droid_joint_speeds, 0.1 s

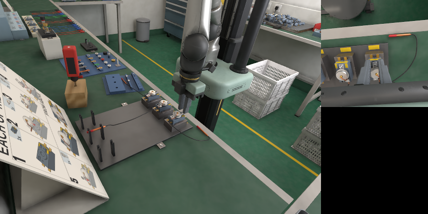R joints -18 24 22 129 -18 30 54, 347 231 79, 0 0 -100, 0 100 0, 15. Torso joints 465. Base. Camera 772 632 503, -50 -63 -60, -82 57 8

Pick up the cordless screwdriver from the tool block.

[0.56, -0.26, 0.22, -0.03, 0.17, 0.28, -0.85, 0.86, 0.000, 0.000, 0.000, 0.00]
